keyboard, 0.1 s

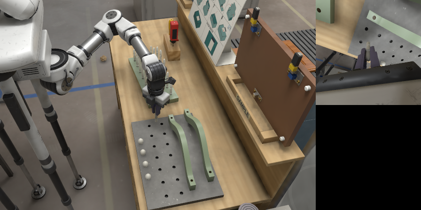R -7 940 865, 0 100 0, 77 0 -64, 11. Camera 1079, 0 72 69, 100 0 0

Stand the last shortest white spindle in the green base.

> a2 w24 x11
